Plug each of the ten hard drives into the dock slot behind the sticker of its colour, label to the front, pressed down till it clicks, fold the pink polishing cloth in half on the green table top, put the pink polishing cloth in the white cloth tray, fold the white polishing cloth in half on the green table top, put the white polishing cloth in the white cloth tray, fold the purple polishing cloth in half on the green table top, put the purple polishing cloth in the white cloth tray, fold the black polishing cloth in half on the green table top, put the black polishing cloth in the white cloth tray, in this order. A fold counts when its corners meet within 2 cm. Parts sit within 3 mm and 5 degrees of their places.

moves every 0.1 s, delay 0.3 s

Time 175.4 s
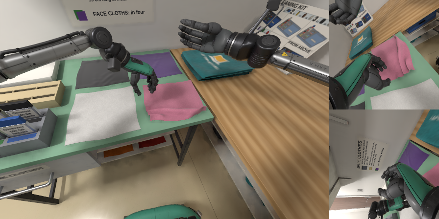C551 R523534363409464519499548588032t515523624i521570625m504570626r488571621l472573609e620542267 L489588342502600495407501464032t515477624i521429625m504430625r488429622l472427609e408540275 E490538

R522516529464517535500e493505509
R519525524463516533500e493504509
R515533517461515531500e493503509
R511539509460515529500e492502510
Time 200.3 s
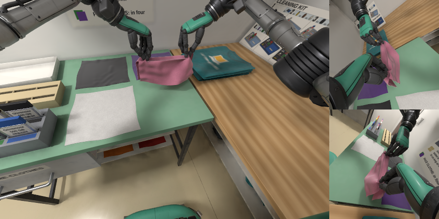C551 R528566373494600494400494493000t515538625i522552626m503549625r487547622l472549610e573533302 L487566363507600497409505460000t517451620i521441626m504446625r488450622l472448610e425531283 E490538

hold
hold
hold
hold
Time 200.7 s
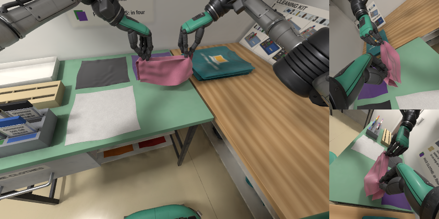C551 R528566373494600494400494493000t515538625i522552626m503549625r487547622l472549610e573533302 L487566363507600497409505460000t517451620i521441626m504446625r488450622l472448610e425531283 E490538

hold
R501499498 L500499498
R502500496 L501500495
R503500492 L502501492
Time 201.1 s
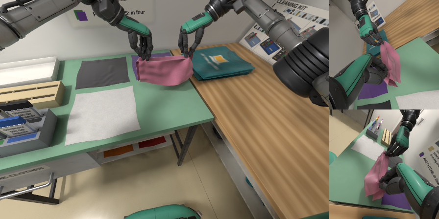C551 R528566373494600494400494493000t515538625i522552626m503549625r487547622l472549610e573533302 L487566363507600497409505460000t517451620i521441626m504446625r488450622l472448610e425531283 E490538

R504501489 L503501488
R505501485 L504501484
R505502481e529506489 L505502481
R506501477 L506503478
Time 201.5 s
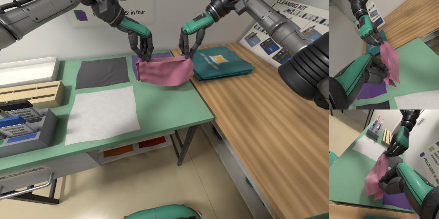C551 R529566369494600495400494493000t515538625i522552626m503549625r487547622l472549610e578535300 L488566359507600497409505460000t517451620i521441626m504446625r488450622l472448610e422532282 E490538

R507502475 L507503476
R508503474 L507503474e482499490
R508503474 L507503474
R508503474 L507502475
